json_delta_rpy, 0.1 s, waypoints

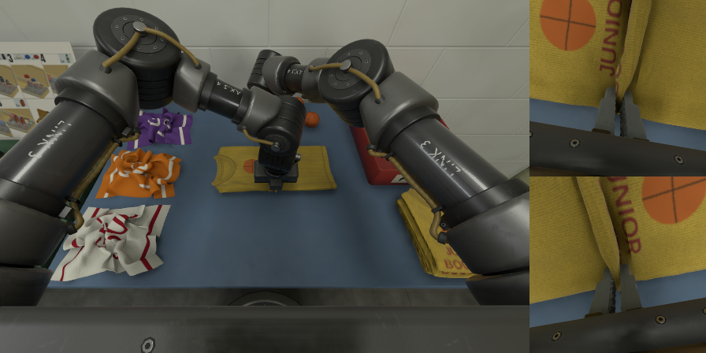R 629 -29 817, -5 0 -100, 0 100 0, 8. L 483 -29 819, 26 0 -97, 0 -100 0, 8. Base. Head 0 54. Camera 122 0 1360, 58 0 -81, 0 -100 0

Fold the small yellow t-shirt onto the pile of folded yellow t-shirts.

{"right": {"position": {"x": 0.3, "y": -0.5, "z": -1.7}, "rotation": {"roll": 0.3, "pitch": 0.2, "yaw": 0.1}, "grip": 0.04}, "left": {"position": {"x": 0.5, "y": -0.1, "z": -1.8}, "rotation": {"roll": 0.2, "pitch": 0.2, "yaw": -0.2}, "grip": 0.04}, "head": {"pan": -0.1, "tilt": 0.0}}
